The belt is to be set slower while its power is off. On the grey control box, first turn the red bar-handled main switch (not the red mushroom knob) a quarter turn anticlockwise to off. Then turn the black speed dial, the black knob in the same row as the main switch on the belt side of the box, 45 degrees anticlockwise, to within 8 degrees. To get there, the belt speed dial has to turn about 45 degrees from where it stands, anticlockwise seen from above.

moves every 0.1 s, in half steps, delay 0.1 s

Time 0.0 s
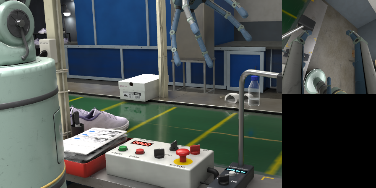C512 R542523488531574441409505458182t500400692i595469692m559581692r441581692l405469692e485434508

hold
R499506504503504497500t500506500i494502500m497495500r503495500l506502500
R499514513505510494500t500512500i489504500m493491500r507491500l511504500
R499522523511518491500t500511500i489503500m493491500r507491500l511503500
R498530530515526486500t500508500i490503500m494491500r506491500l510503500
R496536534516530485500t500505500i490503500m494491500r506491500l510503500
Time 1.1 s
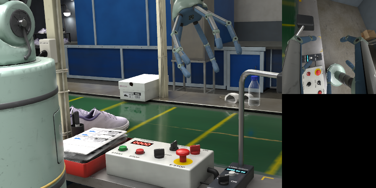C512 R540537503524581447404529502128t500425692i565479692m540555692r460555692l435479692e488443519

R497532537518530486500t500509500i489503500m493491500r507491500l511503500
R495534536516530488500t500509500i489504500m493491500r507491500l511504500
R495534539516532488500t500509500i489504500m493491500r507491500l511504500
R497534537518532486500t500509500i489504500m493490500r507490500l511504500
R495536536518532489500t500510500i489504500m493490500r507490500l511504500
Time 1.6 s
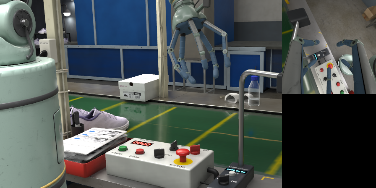C512 R539545512519586452412537531097t500438692i549484692m530541692r470541692l451484692e489448524

R495538533518532489500t500509500i488504500m493490500r507490500l512504500
R498538533518532489500t500512500i495502500m497496500r503496500l510503500e499532513
R496538531516532490500t500512500i495502500m497495500r503495500l505502500
R495540530516534490500t500512500i496501500l503501500
R496542529516534490500t500505499i491503498m495492498r505492498l508503498
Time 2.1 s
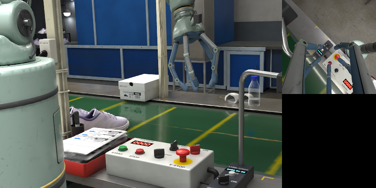C512 R538556523514591462432537564064t500459692i535489692m522530692r478530692l465489692e490457529

R496544526517532493500t500519495i471509491m482475491r518475491l528509491
R496544526517532493500t500502500i499500500m499499500r501499500l501500500
R500546524518534492500t500499502i510497503m506508503r494508503l490497503
R497548521518534495500t500494502
R497552519520534496500i506498501
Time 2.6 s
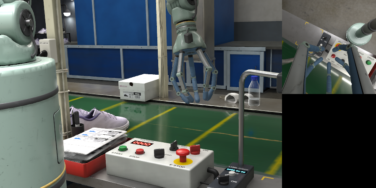C512 R537567529510595471455530584053t500465692i531490691m519526691r481526691l470490691e490464531

R498554517520534496500l498499500
R498554514518534497500e516528485
R499556510518532497500
R501560508518532500500
R498562506520534502500e527530473
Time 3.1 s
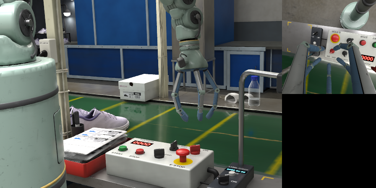C512 R536584534504599486487514598057t500465691i533489692m520528692r480528692l466489692e494475528

R502560504520530502500e529526467
R500554500517526502500
R500540500514520502500
R499530499511516502500
R501520499507510501500
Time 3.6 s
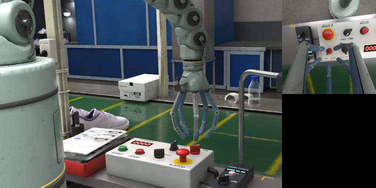C512 R536597535500600499509501600057t500465691i533489692m520528692r480528692l466489692e500482522

hold
hold
hold
hold
R500514500t500503500i496501500m498497500r502497500l503501500
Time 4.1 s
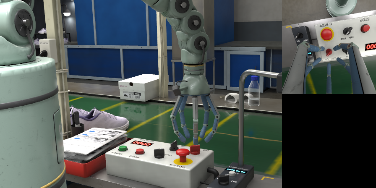C512 R536598535500600500511500599057t500465691i533489692m520528692r480528692l466489692e500483522

R500528500t500504500i495502500m497496500r503496500l505502500
R501530499t500504501
R500526497t500505499i493502498m495493498r505493498l507502498
R497520497t500516495i478507492m486481492r514481492l522507492
R499512499t500501500i501500500m501501500r499501500l499500500
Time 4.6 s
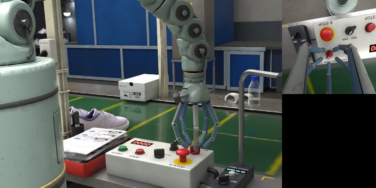C512 R536604535500600500511500599031t500475690i521493689m512517689r488517689l479493689e501488523

R500504500t500495502
Ri510497504r491512504l487496504
Ri504499501r497504501l496499501
R499500501i501500500
Rr501499500
Rt500505500i495502500m497496500r503496500l504501500
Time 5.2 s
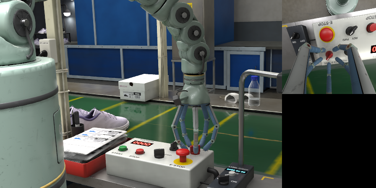C512 R536605535500600500511500599047t500471692i529491691m517524691r482525692l471491691e502489523

Rr503496500
Rt500505500i495502500r503496500l504501500
Rt500505500i495502500m497496500r503496500l504501500
Rt500505500i495502500r503496500l504501500
Rt500505500i495502500m497496500r503496500l504501500
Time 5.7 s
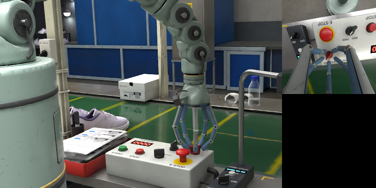C512 R536605535500600500511500599031t500479691i521493692m513518691r487518692l478493691e502489523

Rt500505500i499500500m497496500r503496500l504501500
Rt500505500m497496500r503496500l504501500
Rt500505500m497496500r503496500l504501500
Rt500505500m497496500r503496500l504501500
Rt500505500m497496500r501499500l504501500
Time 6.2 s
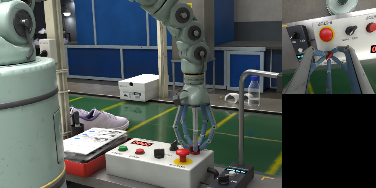C512 R536605535500600500511500599016t500488691i521493692m508512691r491513692l483495691e502489523

Rt500505500m497496500l500500501
Rt500505500m497496500l499500500
Rt500500499m497496500
Rt500509496i488504496m494491496r508489495l512504496
Rt500526487i465511484m480473482r522470482l535511483
Rt500540476i447517468m470458464r532456466l552517467
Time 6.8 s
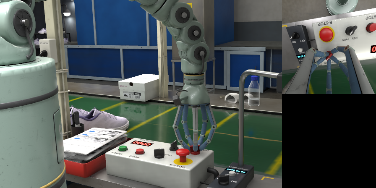C512 R536605535500600500511500599009t500491691i520494692m505507692r492511691l486495691e502489523

Rt500541474i446518465m468456461r532456464l552517465
R503500500500490500500t500533481i456514475m474464472r527463474l542513475
R503498500500474500500i456514475r527463473
R503498500500454500500t500537478i451516470m471460466r530459468l547515469
R503500500500432500500t500541475i446517465m468456461r533455463l552517464
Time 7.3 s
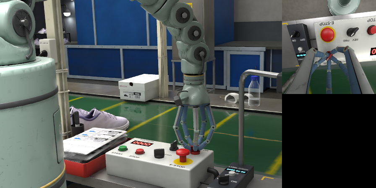C512 R536605535500600500498500600006t500492691i518494691m505506691r492511691l487496691e503488522

R503498500500416500500t500540475i447517466m469457462r532456464l551516465
R503498500500406500500t500533481i456514475m474464472r527463473l542513474
R503498500501400501500t500537478i451516470m471460466r530459468l547515469
R503498500501398501500t500541475i446517465m469456461r533455463l552516464
R501498501500402500500t500542473i444518462m467454458r534453460l554517461
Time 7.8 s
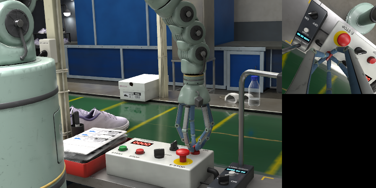C512 R536605535500600500427500568006t500493691i518494691m505506691r492511691l487496690e508485521

R501498501500412500500
R501498501500430500500i444518463l554517462
R503498500500450500500l554517462
R503498500500468500500
hold
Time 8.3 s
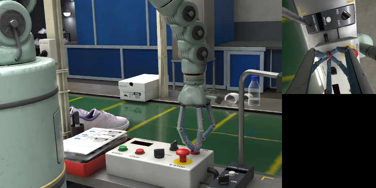C512 R536605535500600500401500510006t500493690i518494691m505506690r492511691l487496690e509484521

hold
hold
Rt500522489i469510486m481474483r519474484l530509485
R501496501t500501500i500500501m500500501r500500501l500500501
R501494501t500499500i501500500m500501500r499501500l499500500
R500492500t500499500i501500500m501501500r499501500l499500500
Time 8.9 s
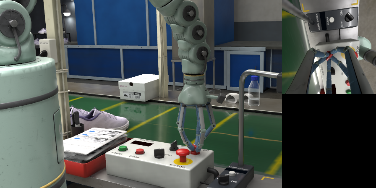C512 R536605535499600500400499507011t500491691i520494692m506508692r491512692l485495692e509484521

R500482500500508500500t500499499i501500499m500501499r499501499l499500499
R499472501500516500500t500498499i501500499m501501499r499501499l498500499
R492468506500526500500t500488499i507498499m507509499r496506499l492497499
R481472513500534500500t500483501i513496500m510513500r492511500l487496500
R467482522500538500500t500485501i512496501m509512501l488496501
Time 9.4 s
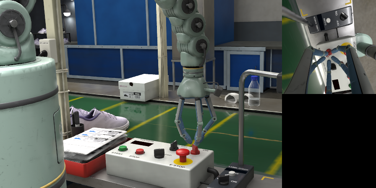C512 R534598537500600500403500525032t500478690i527491691m512517691r486519691l477493691e507478520

R454490528499538501500i506498501l494498501
R447498533499536501500i500500501r499501500l499500500
R451506531500536500500t500499500i497501500m501501500l501500500
R460516524501536501500i496501500
R471524517501538501500i496501499
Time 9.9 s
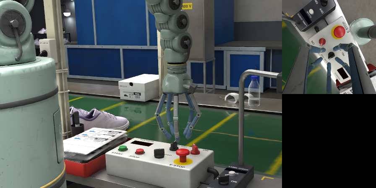C512 R522599544500600500417500555047t500471691i531490692m517524692r482524691l472491691e501475527

R486528509500538500500
R497528503500534500500
R501522501501528501500
R500514500501522501500
R500506500500512500500
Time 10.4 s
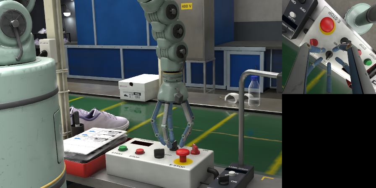C512 R521604545499600500434499575047t500471691i528491691m517524692r482524691l472491691e501480529

R500502500
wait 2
Rt500504500i496501500m497496500r503496500l504501500
hold
Rt500504500i496501500m497496500l504501500
Rt500504500i496501500m497496500r503496500l504501500
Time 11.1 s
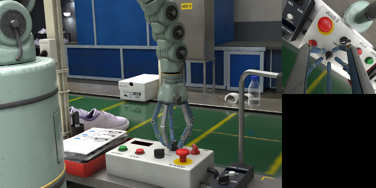C512 R520605545500600500437500578039t500474691i525492691m515520692r485521691l475492691e501481529

Rt500504500m497496500l504501500
Rt500504500i496501500m497496500r503496500l504501500
Rt500504500i496501500m497496500r503496500l504501500
Rt500504500m497496500r503496500l504501500
Rt500504500i501500500m497496500r503496500l504501500
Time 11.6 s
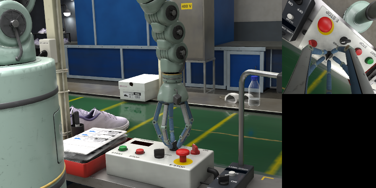C512 R520605545500600500437500577025t500481691i520493691m510514692r489515691l481494691e501481529

Rt500504500m497496500r503496500l504501500
Rt500504500m497496500r500499500l504501500
Rt500504500m497496500l505502500
Rt500504500m497496500l499500500
Rt500504500m499499499
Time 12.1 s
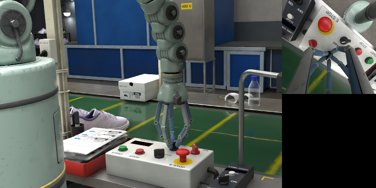C512 R520605545500600500437500577014t500488691i522493691m506509692r490514692l485495692e501480529

Rt500504500l499500499
Rt500504500m500500499
Rt500507497i488504496m491488495r508489495l513504495
Rt500523487i465511484m477469480r522470481l535511482
Rt500538476i448517469m467455462r533455465l551517467
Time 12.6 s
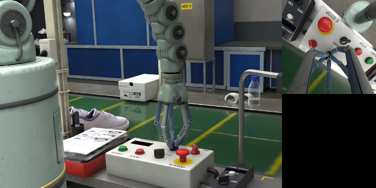C512 R520605545500600500437500577008t500492691i519494690m505507691r492511691l487496690e501481529

Rt500532481i456514475m471461469r528462473l543514474
R501498501500486500500t500528484i461513479m474464473r525466477l539513477
R501498501500460500500
R501498501500434500500
R501498501500418500500t500532481i456515474m471460468r528462472l544515472
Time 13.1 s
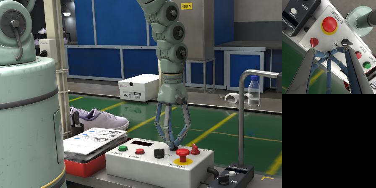C512 R520605545499600500419499559007t500493690i518494690m505507691r492511690l488496690e501481529

R501498501500418500500t500536478i451516470m468456463r531458467l549516468
R500498500501430499500t500540475i447518465m466453458r534454462l553518463
R500498500501452499500r534454462
R500498500500478500500i447518465r534454462
Rt500533480i455515473m470459466r529461470l546515471
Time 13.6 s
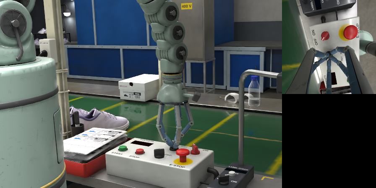C512 R520605545500600500401500511007t500493690i518494690m505506691r492511690l488496690e501481529

Rt500528484i462513479m474465473r525467477l539513477
Ri462513479r525467477
Ri462513479r525467477
hold
hold
R501496501
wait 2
Rt500515493i480507492m486481489r514482491l521507491
R500494500t500499500i500500501m500500501r500500501l500500501
R500492500i501500500m500501500r499501500l499500500
R500490500t500499499i501500499m501501499r499501499l499500499
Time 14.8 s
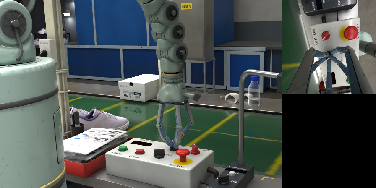C512 R520605545500600500401500511010t500491691i519494691m506508692r491512692l486495691e501481529

R500478500t500499500i501500499m501501499r499501499l499500499
R500464500501498499500t500498499i502499499m501501499r499501499l498499499
R500448500507498493500t500489500i508497500m507510500r495507500l492497500
R501438501510500485500t500483501i514496501m510514500r492511500l486496501
R500436503516500479500t500480501i517494501m512516500r490514500l483494501e472432465
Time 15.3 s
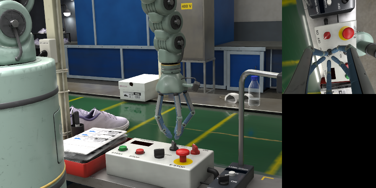C512 R521594546506600504401505510033t500479690i528491690m513518691r485520691l477492691e498469526

R502442504520500475500t500482501i518494501m511515500r490514501l483494501
R503448505523500475500t500483500i517494500m510514500r490514500l483494500
R506450502521500473500t500483500i517495500m510514500r490514500l483495500
R509450505521500473500t500483500i517495500m510514500r489514500l483495500
R510450506521500473500t500483500i517495500m510514500r489515500l483495500
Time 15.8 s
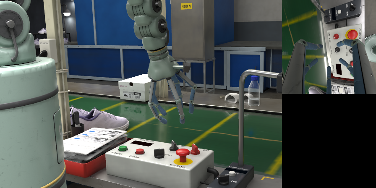C512 R523581548527594521404525513085t500451691i553483691m528539691r471540691l452484691e489458521

R513452509523500475500i510497500m507510500r494509500l490497500
R515456513523500475500i503499500r498503500l497499500
R515464510517500478500i498501500
R513474509512500484500i496501500
R507486504507500493500i496501500
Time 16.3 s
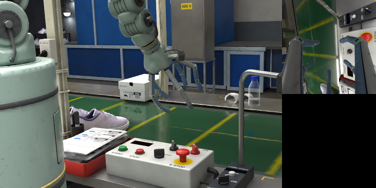C512 R528568552547580537412543519113t500438691i564479691m537550691r463551691l440481692e476454522

R501496501503500497500i496501500
hold
hold
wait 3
R500502500
hold
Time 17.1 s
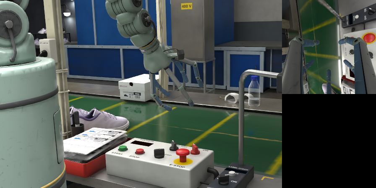C512 R529567552548579538413544520113t500438691i560480691m537550691r463551691l440481692e476455522

hold
hold
hold
hold
hold
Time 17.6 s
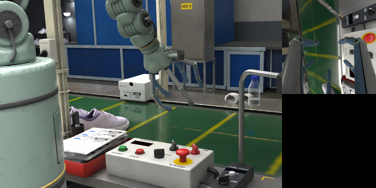C512 R529567552548579538412544520113t500438691i560480691m537550691r463551691l440481692e476455522

hold
hold
hold
hold
hold
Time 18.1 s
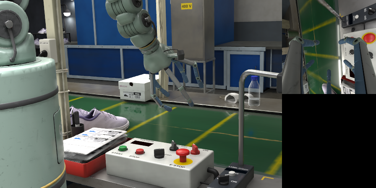C512 R529567552548579538412544520113t500438691i560480691m537550691r463551691l440481692e476455522

done
